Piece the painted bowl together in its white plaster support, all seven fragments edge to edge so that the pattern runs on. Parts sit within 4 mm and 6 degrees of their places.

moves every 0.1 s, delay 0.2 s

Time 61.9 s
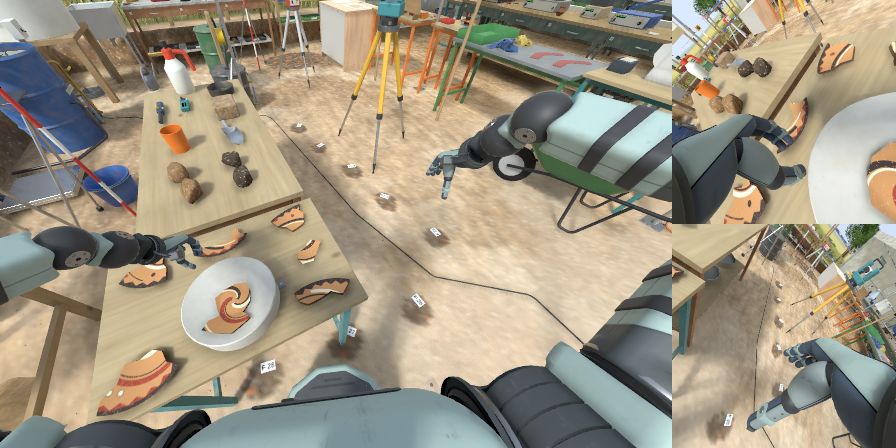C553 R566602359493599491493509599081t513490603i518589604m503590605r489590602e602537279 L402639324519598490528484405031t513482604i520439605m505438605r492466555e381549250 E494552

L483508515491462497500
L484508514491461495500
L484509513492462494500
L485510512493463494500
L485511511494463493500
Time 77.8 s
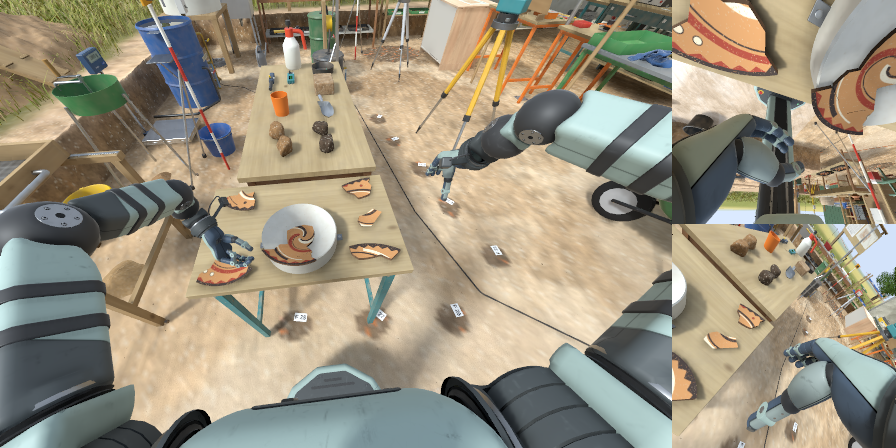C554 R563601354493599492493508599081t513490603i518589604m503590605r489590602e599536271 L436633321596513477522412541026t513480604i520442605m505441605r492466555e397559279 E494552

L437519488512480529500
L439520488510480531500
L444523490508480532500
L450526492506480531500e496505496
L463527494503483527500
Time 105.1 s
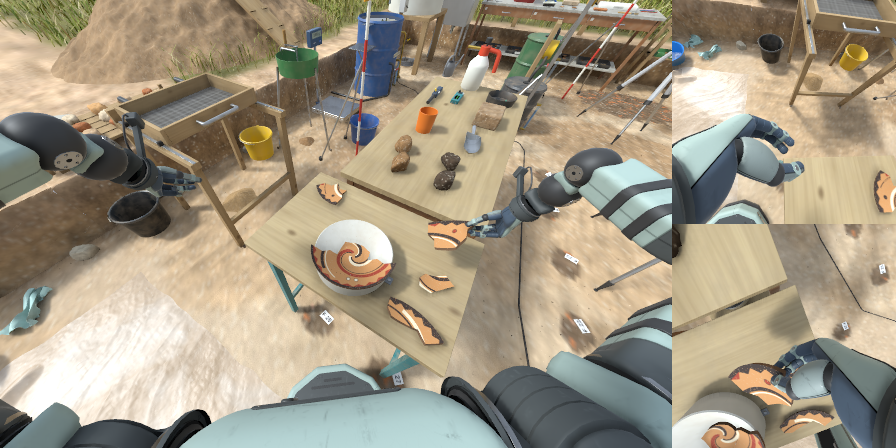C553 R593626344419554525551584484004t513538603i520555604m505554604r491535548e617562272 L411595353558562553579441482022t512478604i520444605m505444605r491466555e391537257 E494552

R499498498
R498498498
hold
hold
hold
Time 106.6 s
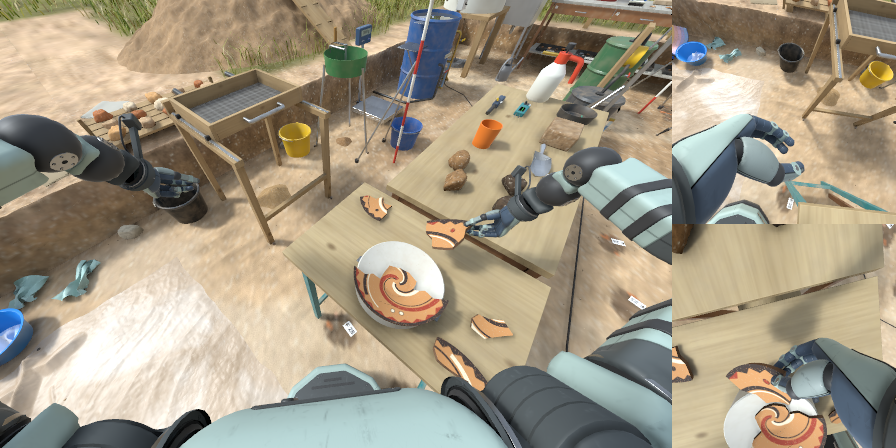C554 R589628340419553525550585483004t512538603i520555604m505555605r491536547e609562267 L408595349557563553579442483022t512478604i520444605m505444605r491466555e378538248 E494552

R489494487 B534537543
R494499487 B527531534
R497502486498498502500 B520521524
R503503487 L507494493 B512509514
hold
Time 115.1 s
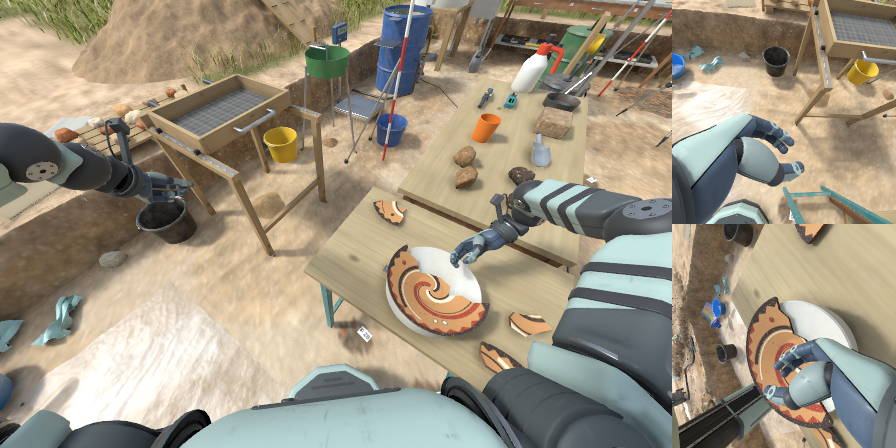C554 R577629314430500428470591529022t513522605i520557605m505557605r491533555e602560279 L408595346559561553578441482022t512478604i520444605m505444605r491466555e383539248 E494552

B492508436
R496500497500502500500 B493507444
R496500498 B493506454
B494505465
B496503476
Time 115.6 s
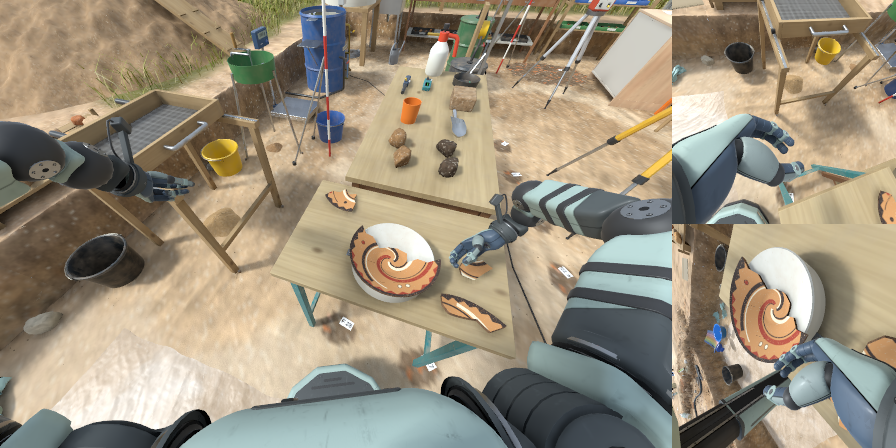C554 R576630315430499429469591529022t513522605i520557605m505557605r491533555e600561283 L408595347559561553578441482022t512478604i520444605m505444605r491466555e383538249 E494552

B499501489
hold
hold
hold
hold
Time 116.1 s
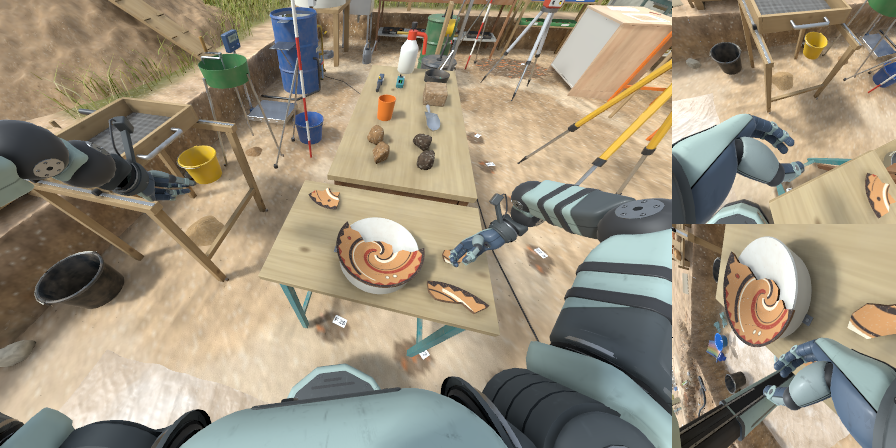C554 R577630315430499429469591529022t513522605i520557605m505557605r491533555e599561285 L408595348558561553579441482022t512478604i520444605m505444605r491466555e383538248 E494552

hold
hold
hold
hold
R499503501504493496500t500497500i500503500m501503500 L500501498
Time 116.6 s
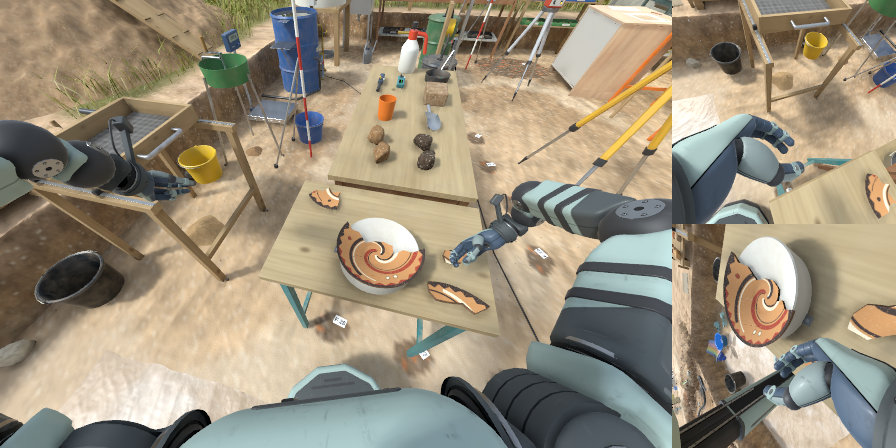C554 R577630315430499429469591529022t513522605i520557605m505557605r491533555e600561285 L408595348559561553579441482022t512478604i520444605m505444605r491466555e383538248 E494552

R501506505509484492500t500493500i500507500m501507500 L500501497
R501507510514475489500t500490500i500510500m500510500
R501509512518470488500t500489500i500511500m500511500
R501509511520469490500t500488500i500511500m500511500
R503509509521469493500t500488500i500511500m500511500
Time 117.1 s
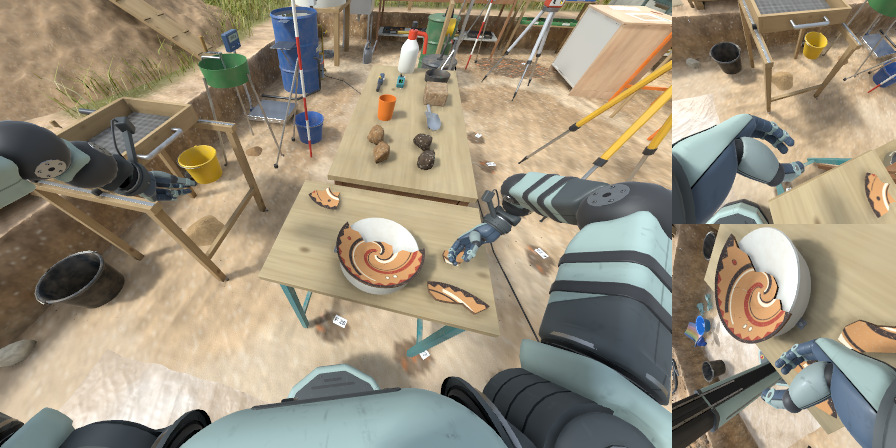C554 R579633319453518413471589534038t513514605i520565605m505565605r491533555e587556293 L409595348558561553579441482022t512478604i520444605m505444605r491466555e383538248 E494552

R504509509522469495500t500488500i500511500m500511500
R505509509523468497500i500508500
R505509509523468500500
R504509508522468503500
R505510507521469506500
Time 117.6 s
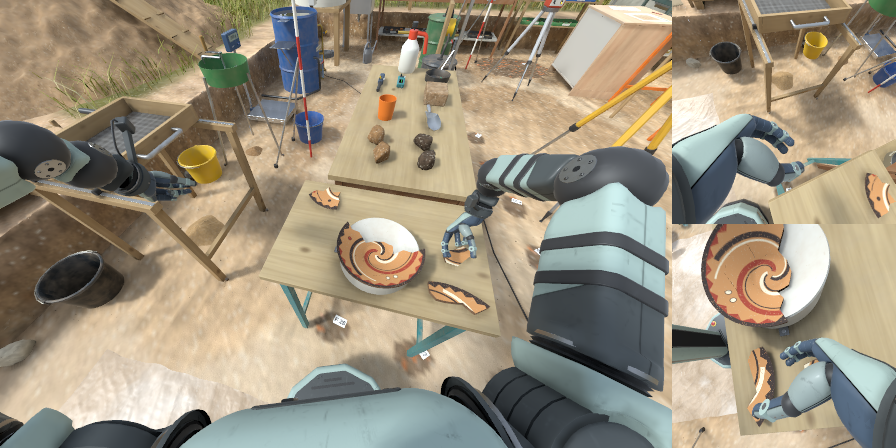C554 R584640326509556418454576546070t513498605i520581605m505581605r491533555e580546294 L409595348559561553579441482022t512478604i520444605m505444605r491466555e384538248 E494552

R506511507521468508500
R507511506520468511500
R506512506518468513500
R506513505516468515500e519528502
R506513505514468516500e519535504
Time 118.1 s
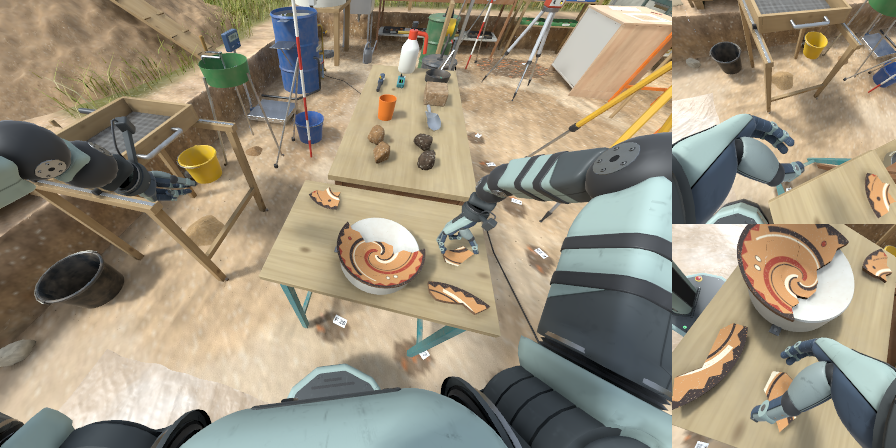C554 R589647332535585460419549533072t513497605i520582605m505581605r491533555e585542289 L409595348559561553579441482022t512478604i520444605m505444605r491466555e384538248 E494552

R507515504512468518500
R506516503510468519500
R504516501507472517500
R501514499505479513500
R499508497502488508500
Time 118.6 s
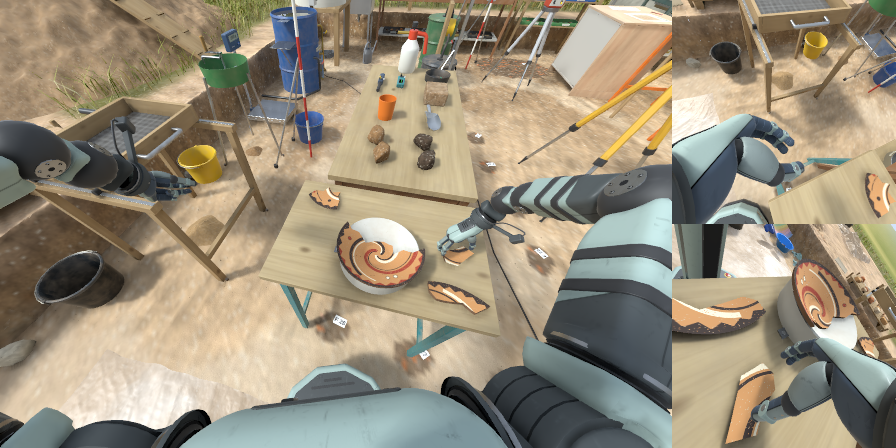C554 R592655338516599497402515486072t513497605i520582605m505581605r491533555e593556289 L409595348559561553579441482022t512478604i520444605m505444605r491466555e384538248 E494552

hold
hold
hold
hold
hold
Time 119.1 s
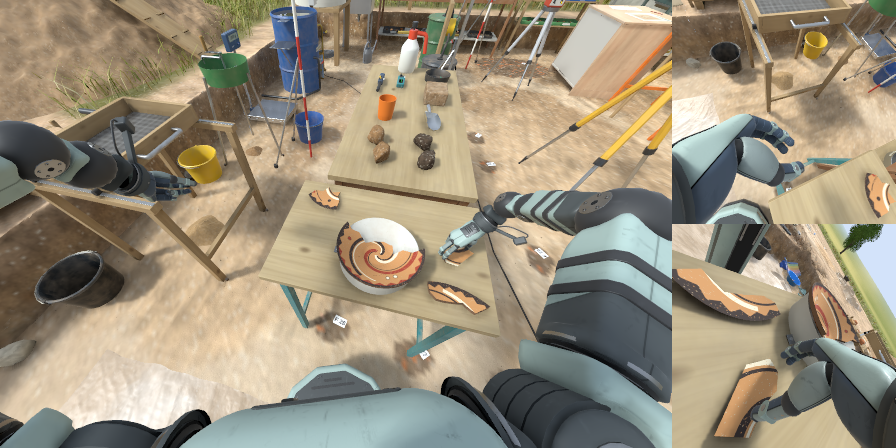C554 R593659338506600501404506472072t513497605i520582605m505581605r491533555e594561290 L409595348559561553579441482022t512478604i520444605m505444605r491466555e383538248 E494552

R496498498
hold
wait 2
R497499496
R497501495
R497503494
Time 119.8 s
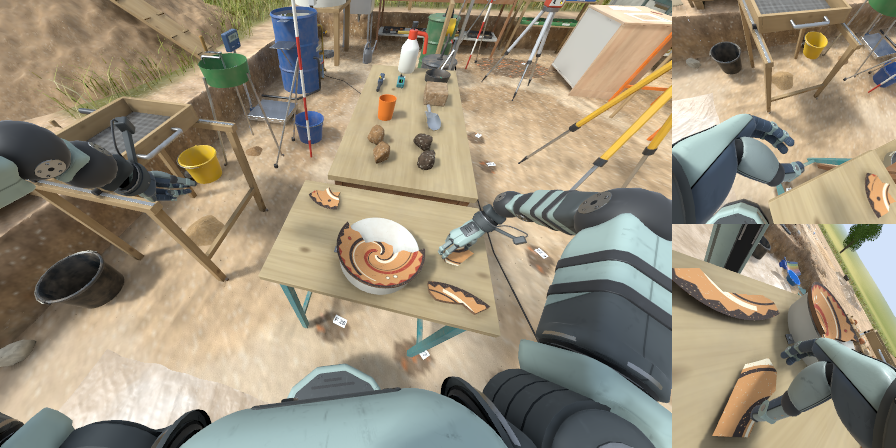C554 R593658338506600501404506473072t513497605i520582605m505581605r491533555e594561290 L409595348559561553579441482022t512478604i520444605m505444605r491466555e384538248 E494552

R498504494501499499500
R498504495
R497504495
R497504495
R497503495
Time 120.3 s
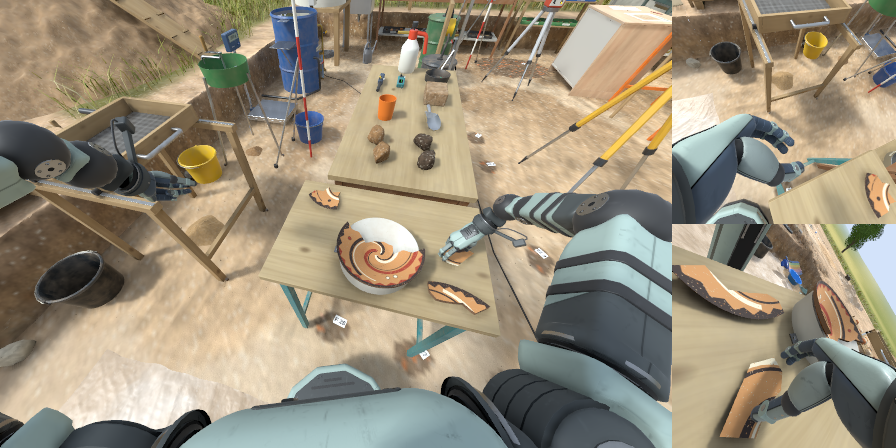C554 R593661337507600502404507472072t513497605i520582605m505581605r491533555e594563290 L409595348559561553579441482022t512478604i520444605m505444605r491466555e383538248 E494552

R496503496
R496504496
R496504496
R496504497
R496504497
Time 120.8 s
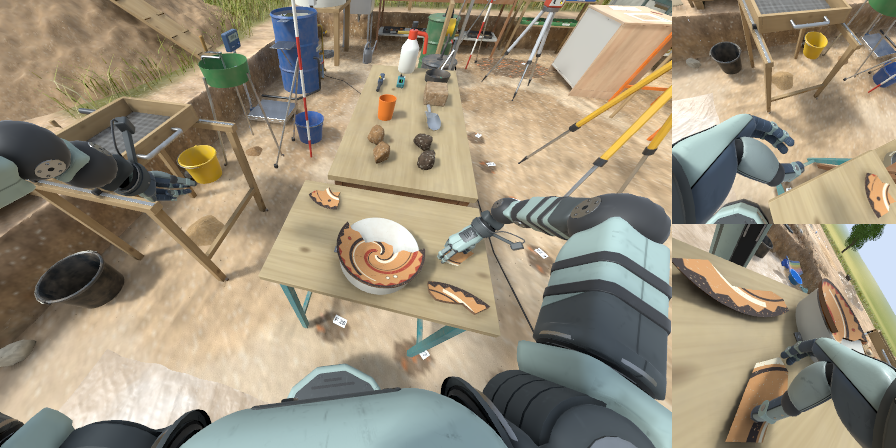C554 R593664337507600502404507472072t513497605i520582605m505581605r491533555e594565291 L409595348559561553579441482022t512478604i520444605m505444605r491466555e384538248 E494552

R496504496
R496498496 L500501498
L500502498500500500500
hold
hold
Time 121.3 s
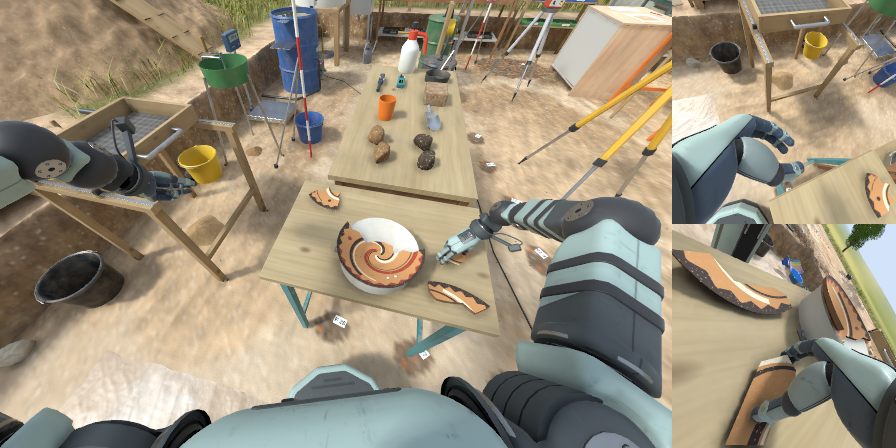C554 R594666337507600502404507472072t512497605i520582605m506581605r491533555e595566291 L410596348559561553578441482022t512478604i520444605m505444605r491466555e384538249 E494552

L497500497
hold
hold
R497499497i500499500m500499501
R498500498t500504500i500496500m500496500
R498500498501499500500i500495500m500495500
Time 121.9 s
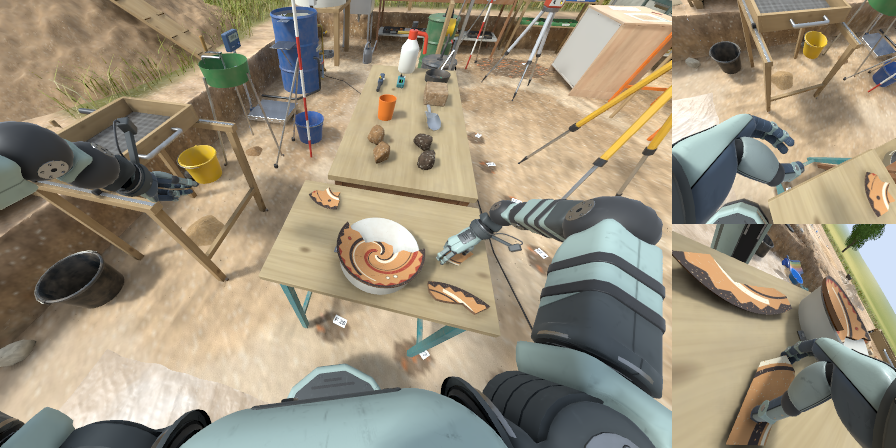C554 R594666337507600502404507472072t513497605i520582605m505581605r491533555e594566291 L410596348559561553578441482022t512478604i520444605m505444605r491466555e384538248 E494552

R498500497t499504500i500495500m500495500
R496500496500499499500t499505500i500495500m500495500 L498500498
Rt499505500i500495500m500495500
R493500495t499505500i500495500m500495500
R493500495501500499500i500495500m500495500
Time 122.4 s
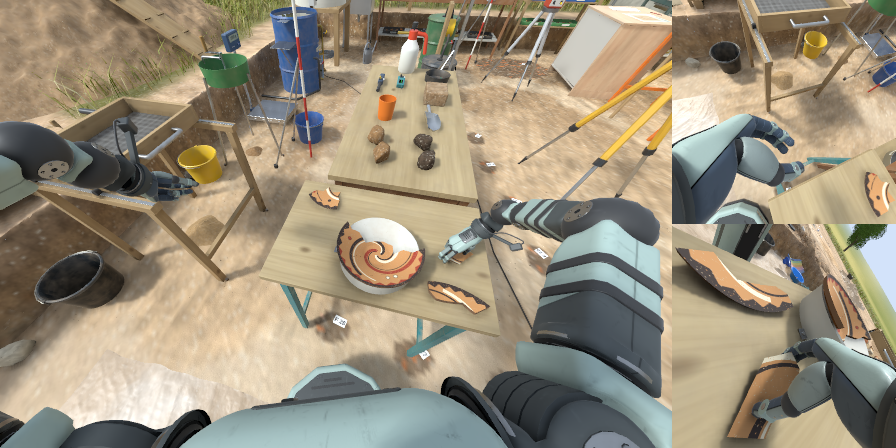C554 R595666338508600503404509472061t513501604i520575605m505575605r491533555e594566291 L410596348559561553578441482022t512478604i520444605m505444605r491466555e384538249 E494552

R493500495501500498500t500506500i500499500m500496500
R494500496501499498500t500507500m500495500
R494500496501499497500m500496500
R494500496501500497500t500507500m500495500
R493500496501500496500m500496500
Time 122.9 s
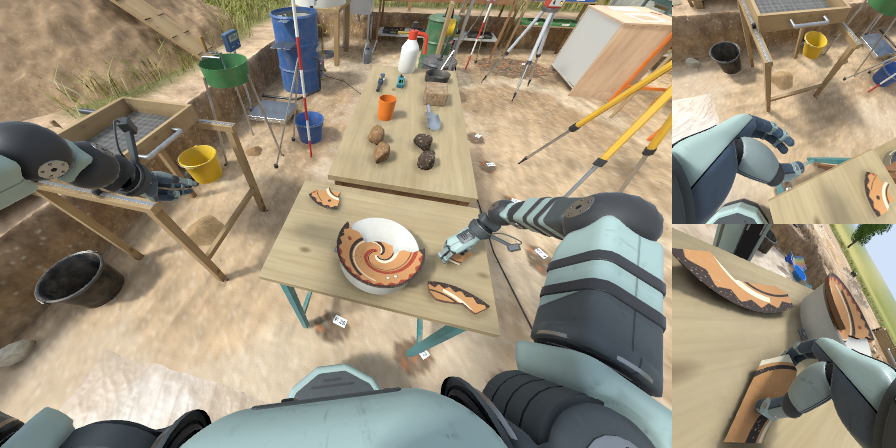C554 R593666337510599504405511472051t513506604i520571605m505567605r491533555e593563292 L410596348559561553578441481022t512478604i520444605m505444605r491466555e384538249 E494552

R493500496501500495500t500506500m500495500
R493501496502500495500m500496500
R493501497502500494500t500506500m500495500
R493501497502500492500t500504500m500496500
R493501497503500491500t500505500m500495500
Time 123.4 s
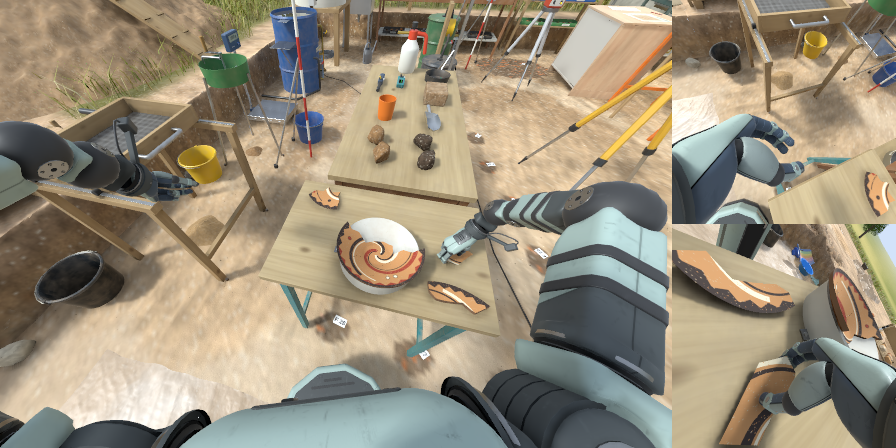C554 R592665337517598506405518473038t513513604i520567605m505561605r491533555e591560293 L410596348559561553578441481022t512478604i520444605m505444605r491466555e384538249 E494552

R493502497504500488500t500504500m500496500
R494503497504500487500t500504500m500497500
R495503498503500491500t500504500i500508501m500496500
Rt500504500m500495500
Rt500504500m500495500
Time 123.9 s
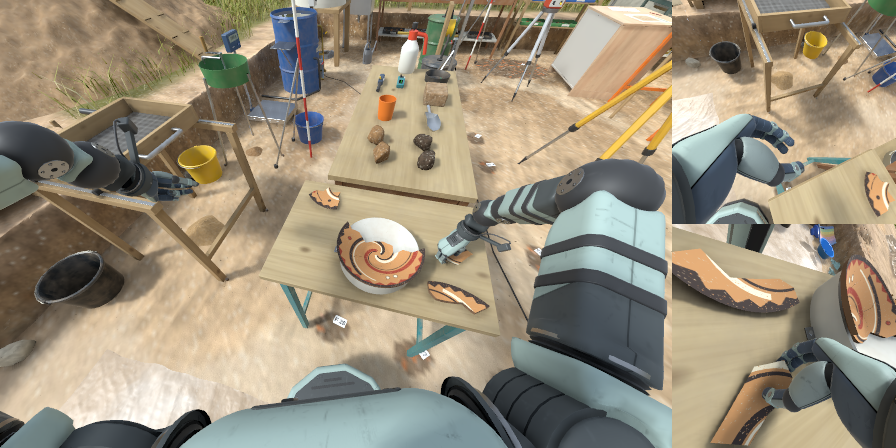C554 R591665337536593511411537474027t513520604i520564604m505555605r491533555e582552296 L410596348559561553578441481022t512478604i520444605m505444605r491466555e384538249 E494552

Rt500504500m500494500
Rt500504500m500494500
Rt500500499i500501501m500499499
Rt500507498i500497500m500497497r500500499
Rt501514496i499494500m499494496r500500498
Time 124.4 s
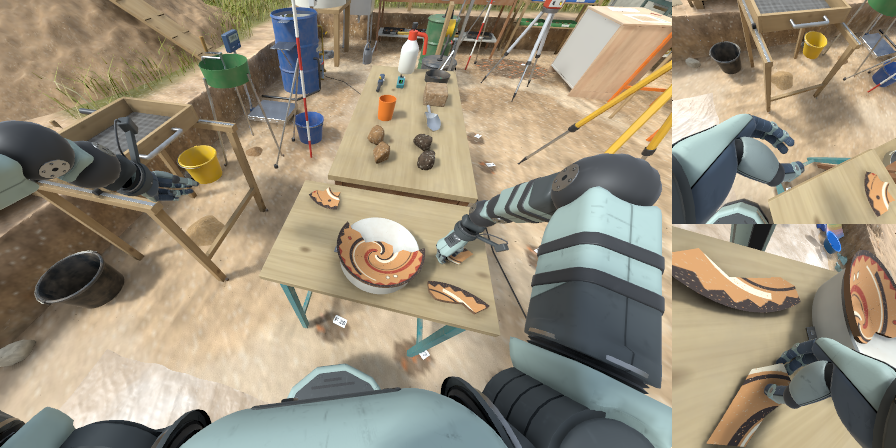C554 R591665337537592511411538474019t513524605i520563605m506549606r491533555e582552296 L410596348559561553578441481022t512478604i520444605m505444605r491466555e384538249 E494552

R500503498501500498500t501517494i499494499m499491495r500500497
R499501498502500493500t501515495m499490495
R497499497504500487500t501515495i500498500m499487494r500500498
R496498497505500485500t501513496r500500498
R495497497505501485500i500498500m500487494r500500498
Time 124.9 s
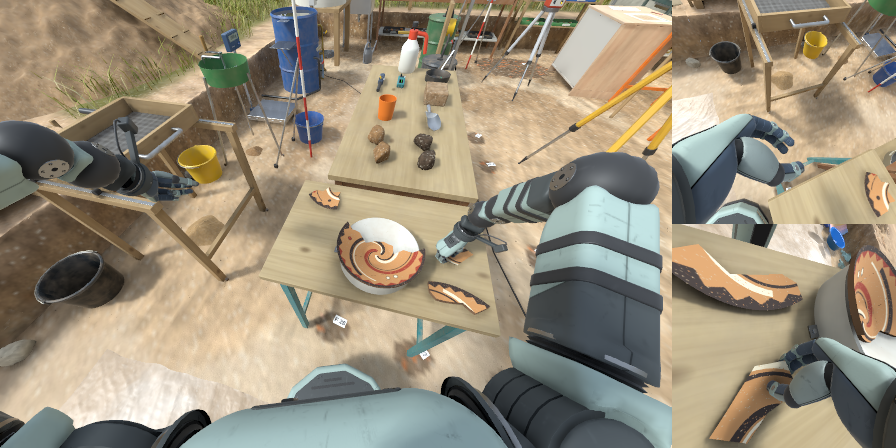C554 R591665336541590512413543475012t513529603i519557604m505550605r491534552e580551296 L410596348559561553578441482022t512478604i520444605m505444605r491466555e384538248 E494552

R496497498505501485500t501512496i500497500r500500498
R496496499505500484500
R496490498505500483500t499512496m499489496r500501498
R496482497505500483500e475503507
R497469498504501485500t497512495i500497499e480494501
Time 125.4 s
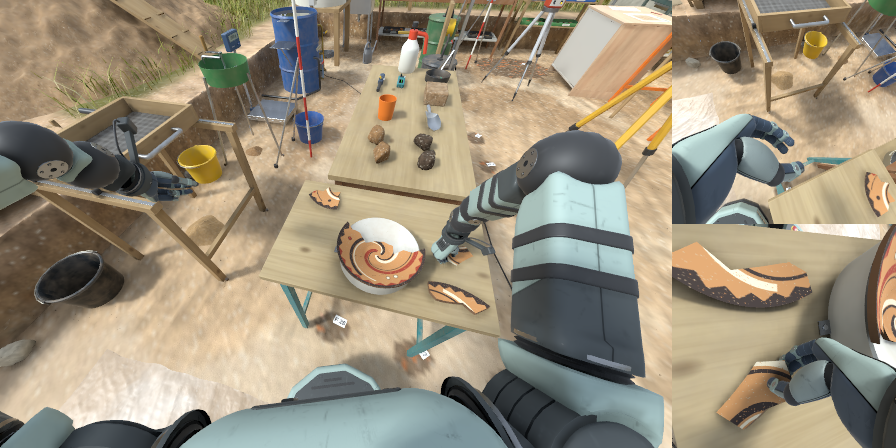C554 R591663336567571520431570480005t515532603i519555604m506545604r491534549e562545300 L410596348559561553578441482022t512478604i520444605m505444605r491466555e384538248 E494552

R497461497503501489500
R498472497t497513495i500496499m500490495r500501499
R499489497501500498500
hold
hold
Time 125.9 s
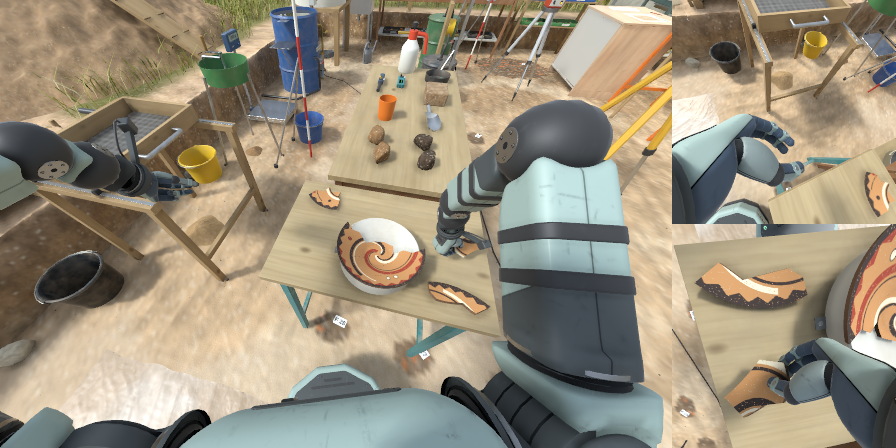C554 R591648336579556524446583485004t515532603i519553604m506544605r491535548e554536296 L410596348559561553578441481022t512478604i520444605m505444605r491466555e384538249 E494552

Rt495514494i500499499r500501499
hold
R497500497
R497500497
hold
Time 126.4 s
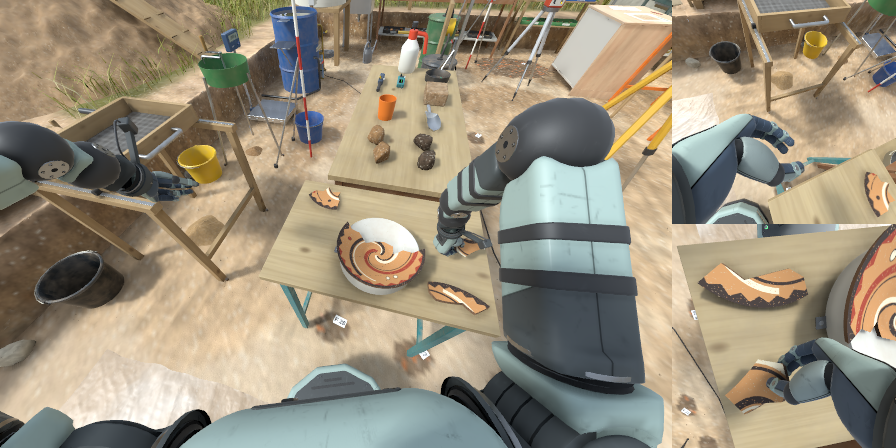C554 R591648336580555524447583485004t515532603i520553603m507544605r491536547e554536296 L410596348559561553578441482022t512478604i520444605m505444605r491466555e384538248 E494552

hold
R492493501497508501500
R486486504494517501500
R480482508491525502500
R476481509489530504500
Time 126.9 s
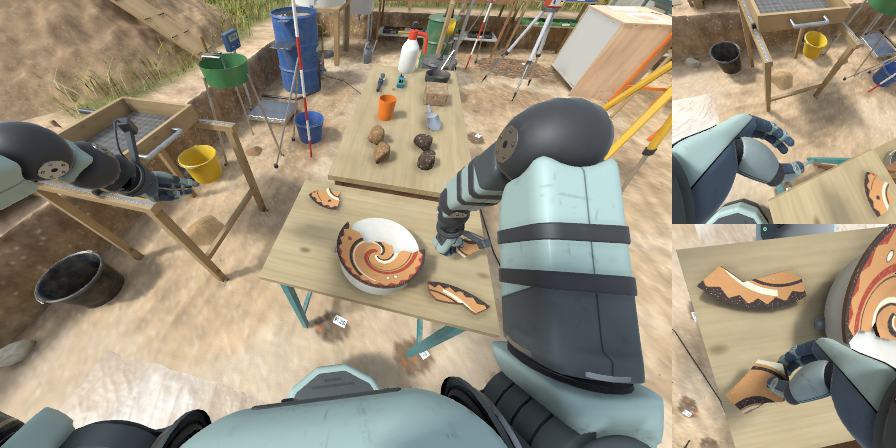C554 R589647336581557516445582487004t515532603i520553603m507544605r491536546e552536296 L410596348559561553578441482022t512478604i520444605m505444605r491466555e384538248 E494552

R475482509490532505500
R478486507490532506500t494514495i500500501
R479488506490532507500
R480489505492532508500
R480490505493532509500i499497499m497490495
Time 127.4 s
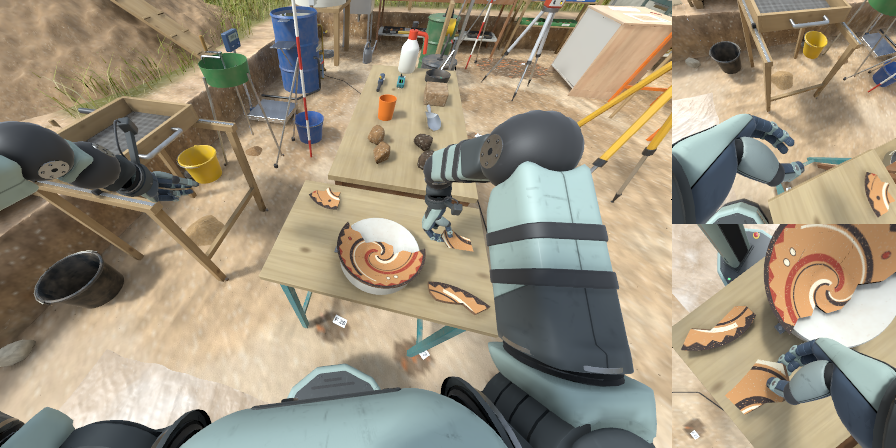C554 R577638340570561462436577505005t515531604i520553604m507545605r491536546e554544300 L410596348559561553578441482022t512478604i520444605m505444605r491466555e384538248 E494552

R481491504493533510500
R481493503495533511500
R482495502496532511500
R482496501497532511500
R482498499498533512500e524534502
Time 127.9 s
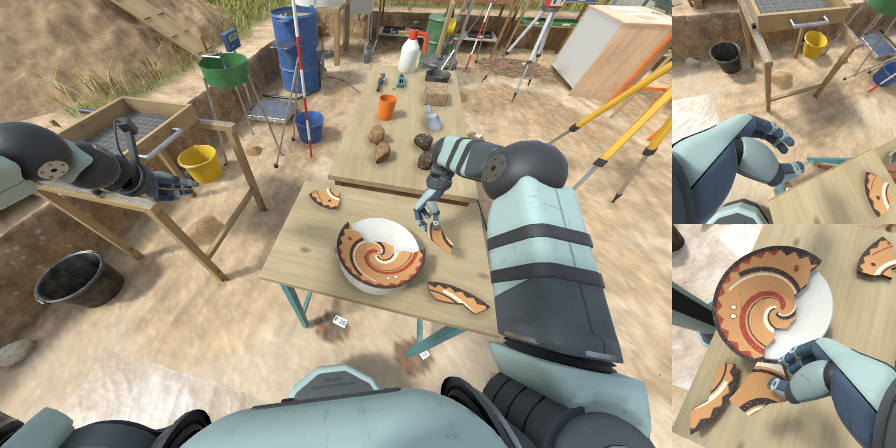C554 R566633344524562426435568536004t513532604i519552604m505545605r491536546e564554302 L410596347559561553578441482022t512478604i520444605m505444605r491466555e384538248 E494552

R481499498500533513500e529529497
R481501498501533512500
R482502499502533511500
R483503499503532511500
R482503500505532511500
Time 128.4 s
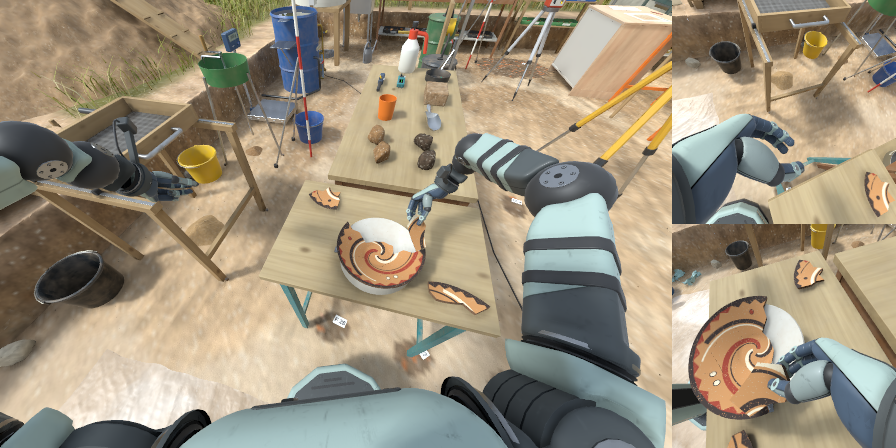C554 R555631348467561428454556569004t513532604i519552604m505545605r491536546e587560295 L410595347559561553578441481022t512478604i520444605m505444605r491466555e384538248 E494552

R482503501507532509500
R483504501508532508500
R482506501509532508500
R482508501510532507500
R483511500511532505500t495513494m500489494
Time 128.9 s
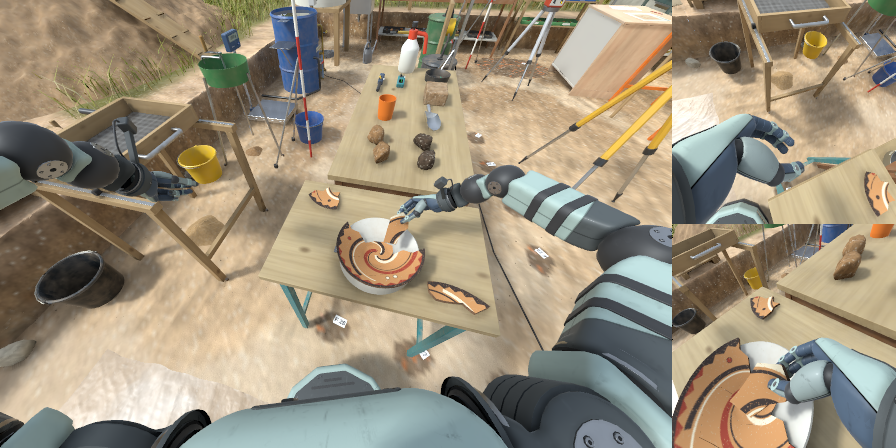C554 R545633351425558468493541591004t513532604i519552604m505545605r491536546e609574276 L410595348559561553578441481022t512478604i520444605m505444605r491466555e383538248 E494552

R484516500511532504500
R485521499511531503500e496523504
R489523498510527502500t497515494m497490495e491525510
R493522497508521500500e489523512
R497514497505512500500
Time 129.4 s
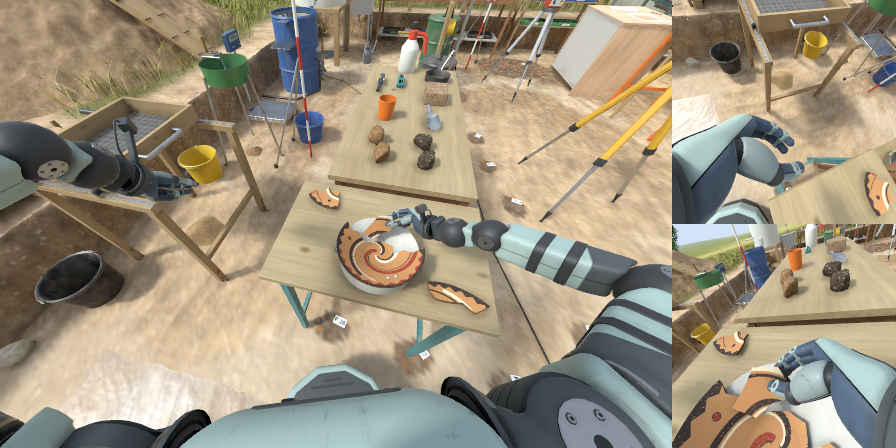C554 R537641353418551525543525587005t511530604i519551603m507545605r491536546e611583272 L410596348559561553578441482022t512478604i520444605m505444605r491466555e384538249 E494552

R498504498502504500500
hold
hold
hold
R499500499
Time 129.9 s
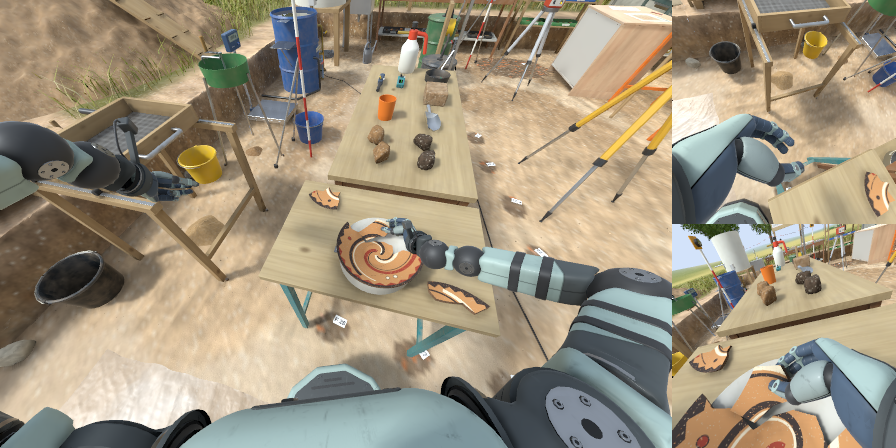C554 R537646353423550540555521581005t511531604i519551603m504545606r491536546e610587273 L410596348559561553578441482022t512478604i520444605m505444605r491466555e384538249 E494552

R499501498500502502500
R499502497498506505500
R499502496497509507500t499513495m500489494
R500502496497510507500
R499502496497510507500
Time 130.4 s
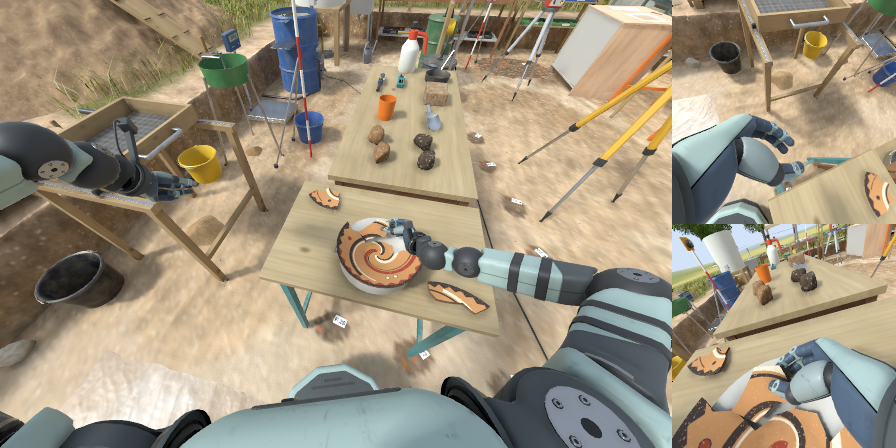C554 R537646353423546545560527575005t511531604i519551604m504545606r491536546e610587273 L410596348559561553578441482022t512478604i520444605m505444605r491466555e384538248 E494552

R499502496497509507500
R499503496498507506500
R499505497
R498506498
Rt500513495i499498499
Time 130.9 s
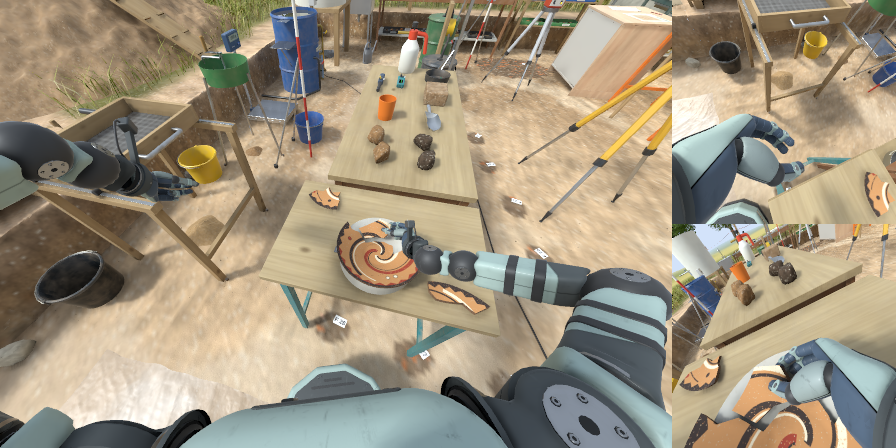C554 R537647352425540553566537565005t511531604i519551604m504545605r491536546e609589274 L410596348559561553578441482022t512478604i520444605m505444605r491466555e384538249 E494552

hold
hold
R497501495505501500500t499510497i501500500m501491496
R496502493508503500500t499507498i501501501m501493497
R497504496503504499500t499505498i501502501m501494497
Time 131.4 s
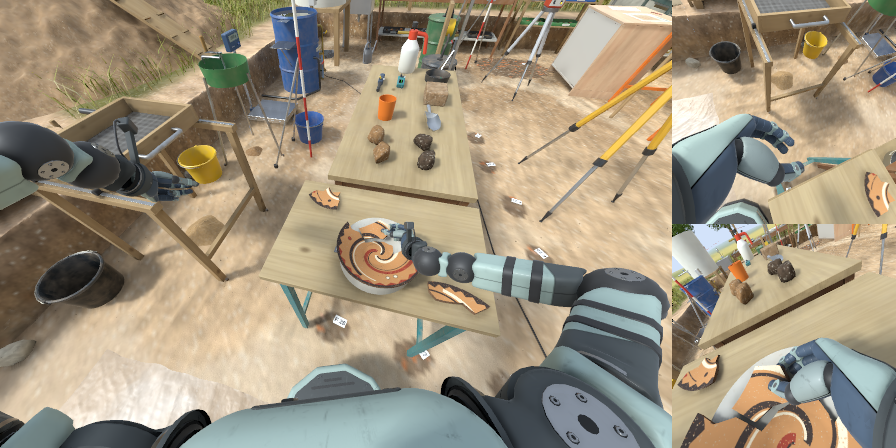C554 R537648352426539555567535566005t512531604i518551603m504545605r491536546e609590274 L410596348559561553578441482022t512478604i520444605m505444605r491466555e384538248 E494552

R499504502496505499500t499504498i500504501
R500505505492505498500t498504499m500495498r500500501
R499505506490505497500t498503499
R498504505490506496500i500502500m499496498r500499502
R498504504491507494500
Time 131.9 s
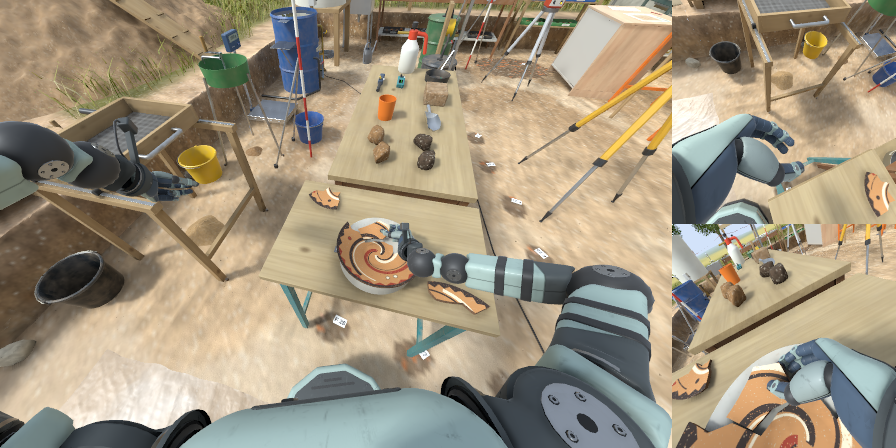C554 R537651354432545558573537557008t513530604i519556605m506545606r491536547e606590278 L410596348559561553578441482022t512478604i520444605m505444605r491466555e384538249 E494552

R497504502492506493500t499502499r500499502
R497503500493505494500
R497502499494505495500t499501500
R496501498496504495500r500500501
hold
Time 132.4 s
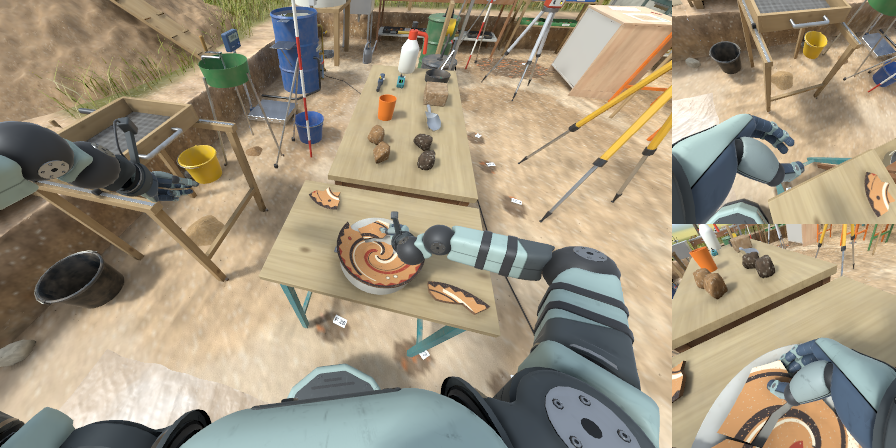C554 R537652356441557558581536546009t513530604i519557605m505547606r491535549e600590285 L410596348559561553578441482022t512478604i520444605m505444605r491466555e384538248 E494552

hold
hold
Rt499501499m500497498
Rt500501500m500500501
Rt500499500i500501500m500501500
hold
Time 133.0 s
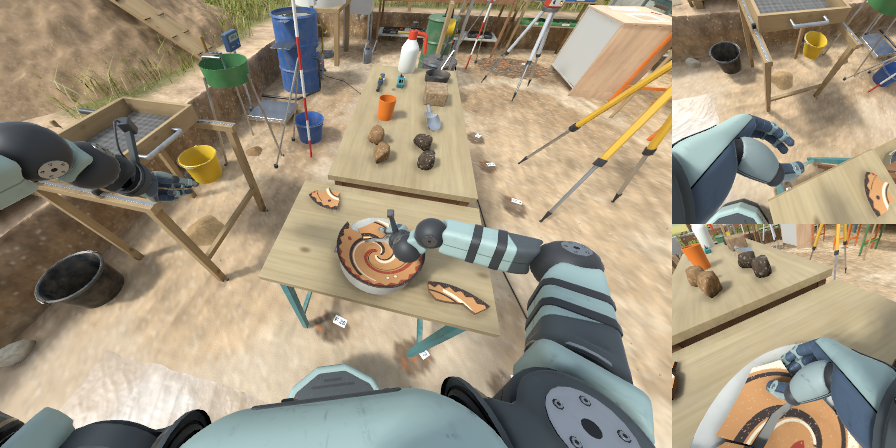C554 R537652356445560558583535544011t513529604i519557605m505547607r491535550e596590288 L410596348559561553578441481022t512478604i520444605m505444605r491466555e384538249 E494552

Rt500498500i500502500m500501499
Rt500498500i500502500
Rt500494500i500505500m500505499
Rt499491500i500506500m500510498r500499502
Rt499494500i500504500m500514498r500499504
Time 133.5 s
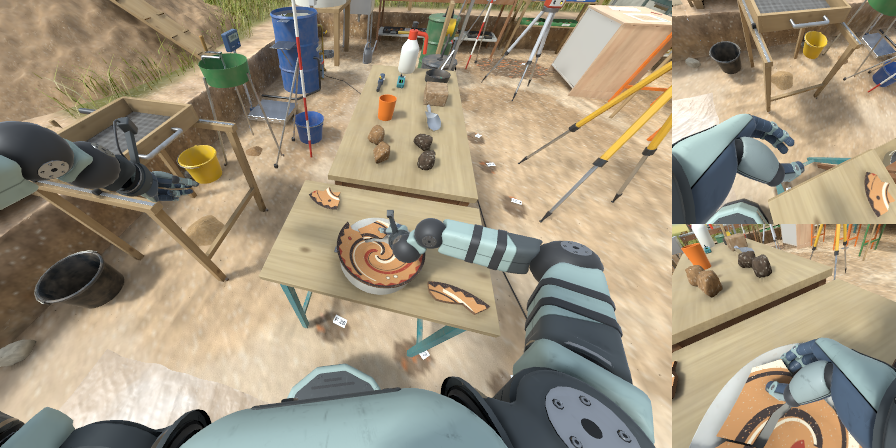C554 R537653356445560558583535543015t513527604i519560605m505549606r491535550e596590288 L410596348559561553578441482022t512478604i520444605m505444605r491466555e384538248 E494552

Ri501504501m500514499r500499504
Rm500514501
Rm500513502r500500502
R500501499m500513503
hold
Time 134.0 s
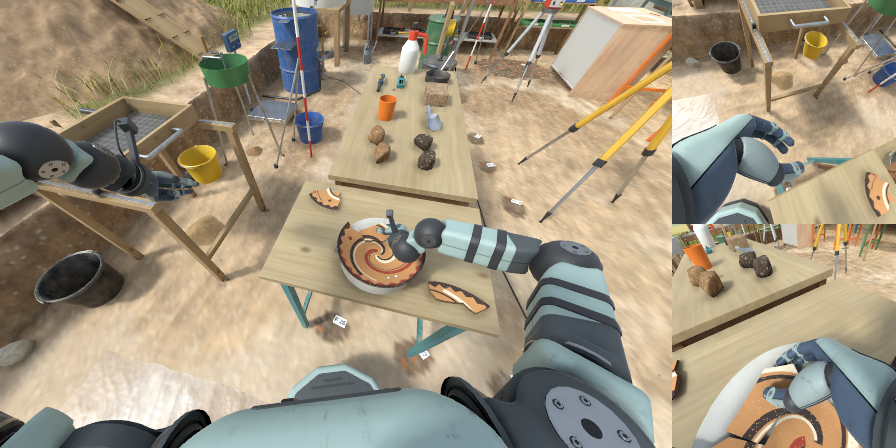C554 R537652356445560558583534544028t512520604i520565605m505555602r491534554e597590289 L410596348559561553578441481022t512478604i520444605m505444605r491466555e385538249 E494552

R500501499m500513504
R500500499m500513504
R500500500i500499500m500514504
R501499502i500498500
R502496506i500497500
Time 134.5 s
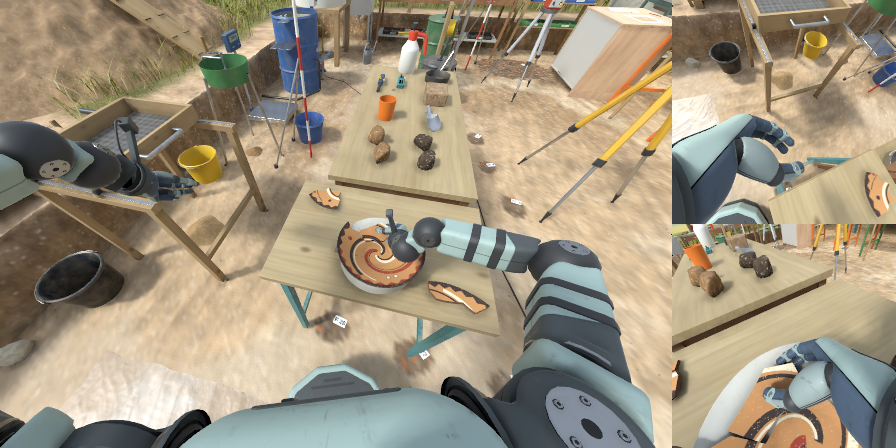C554 R537652356445560558583535544030t512520604i520566605m505558604r491534555e596590289 L410596348559561553578441481022t512478604i520444605m505444605r491466555e385538249 E494552

R504492512i500497500m501512502
R504489516i500497500
R503485516e499496501
R501487512i500497500e499498501
R499493504499500500500i500497500m501504501e499501500
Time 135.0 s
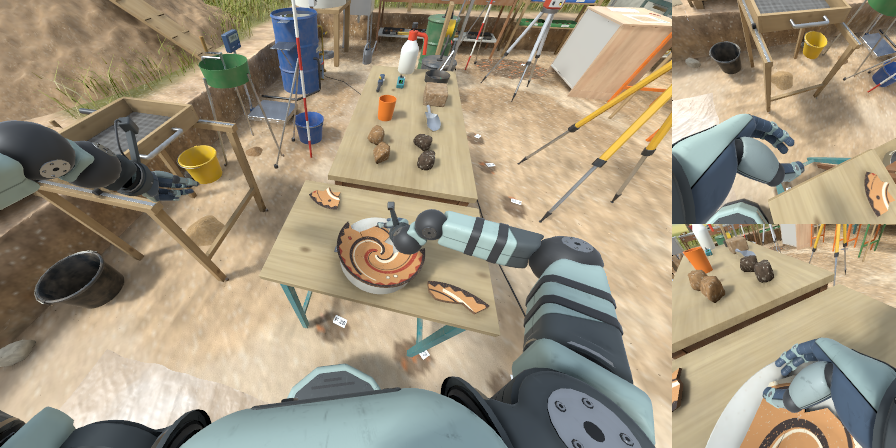C554 R538648362445561558583534543030t512520604i520562606m505562606r491534555e595588290 L410596348559561553578441481022t512478604i520444605m505444605r491466555e384538249 E494552

Rm500493499e500500500
Rm500490498
Rm500491498
R497500497
R497496497
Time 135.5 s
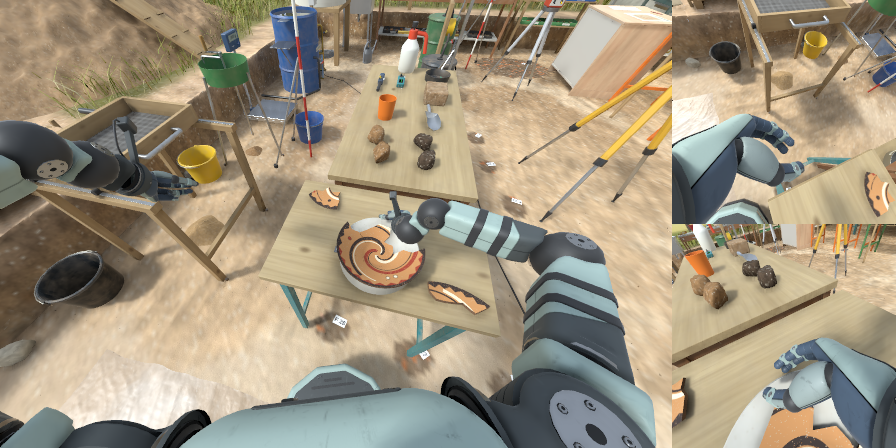C554 R539645364445561557583534543029t512520604i520559605m506563606r491534555e595587290 L410595348559561553578441482022t512478604i520444605m505444605r491466555e384538248 E494552

R497489497
R497482497
R497481496
R497485496
R497493496
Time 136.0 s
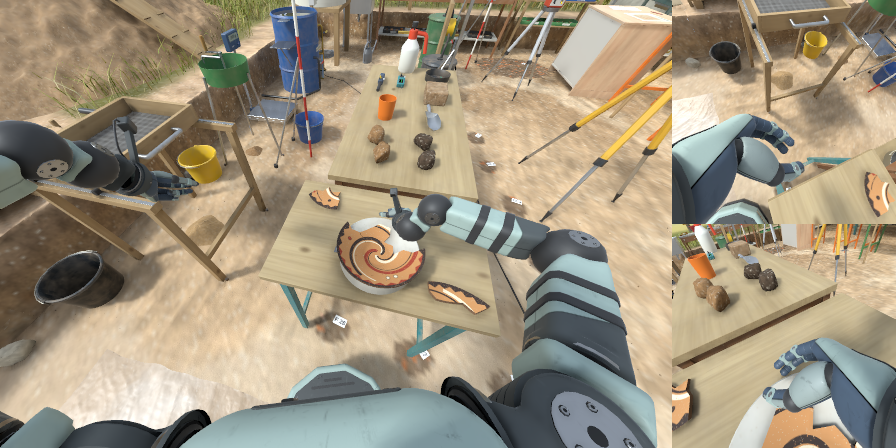C554 R539640364445561557583534543026t512520604i520559605m506559605r491534555e595584291 L410595348559561553578441482022t512478604i520444605m505444605r491466555e384538248 E494552

R497498497
hold
hold
hold
hold
R498500496
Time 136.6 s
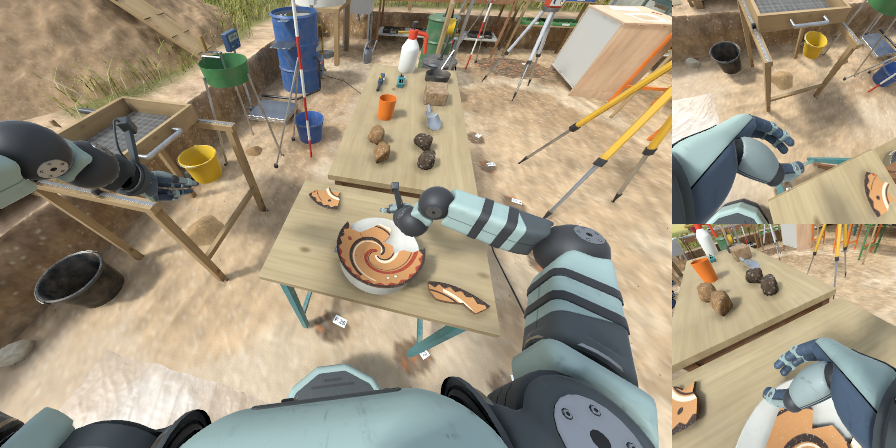C554 R539637364445561557583534543026t512520604i520559605m506559605r491534555e594583291 L410595348559561553578441482022t512478604i520444605m505444605r491466555e384538248 E494552

hold
R498500497
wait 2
B500499500
B497493500
B492480500
B487466500
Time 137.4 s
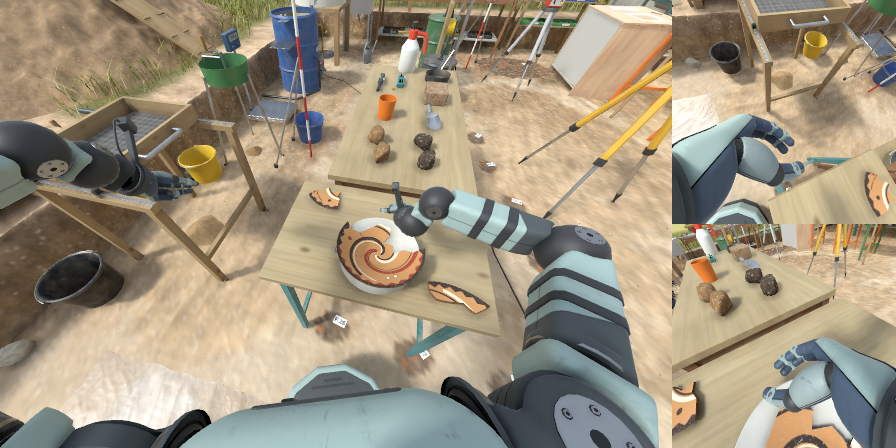C554 R539637364445561557583534543026t512520604i520559605m506559605r491534555e596583290 L410595348559561553578441482022t512478604i520444605m505444605r491466555e385538248 E494552

B484454501
B482446501
B480442500
B480445499
R493497493 L491501493 B480452498
